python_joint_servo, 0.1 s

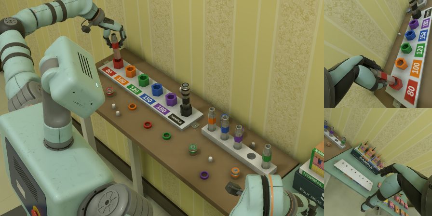R joints 129 134 -83 118 139 -106 46, 317 -470 329, 0 0 -100, 100 0 0, 81, tips 13 -10 103, 18 89 104, 3 90 105. L joints 48 98 -51 75 143 -58 -26, 501 552 109, 0 -1 -100, -92 38 0, 16, tips 13 -23 104, 20 -52 105, 5 -51 105. Torso joints 225. Base. Camera -212 -875 1237, 39 63 -67, 82 -57 -5
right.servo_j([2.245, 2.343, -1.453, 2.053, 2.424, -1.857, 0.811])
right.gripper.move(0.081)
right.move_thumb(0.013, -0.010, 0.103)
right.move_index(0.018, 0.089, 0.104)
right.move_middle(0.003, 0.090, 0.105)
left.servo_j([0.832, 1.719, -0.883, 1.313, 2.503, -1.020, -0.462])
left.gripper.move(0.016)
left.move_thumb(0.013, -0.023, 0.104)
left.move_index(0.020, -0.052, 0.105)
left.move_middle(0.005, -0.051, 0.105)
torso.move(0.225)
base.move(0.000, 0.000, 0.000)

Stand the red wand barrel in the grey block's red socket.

left.servo_j([0.838, 1.718, -0.889, 1.317, 2.484, -1.015, -0.439])
left.gripper.move(0.001)
left.move_thumb(0.016, -0.031, 0.102)
left.move_index(0.019, -0.044, 0.102)
left.move_middle(0.005, -0.049, 0.104)
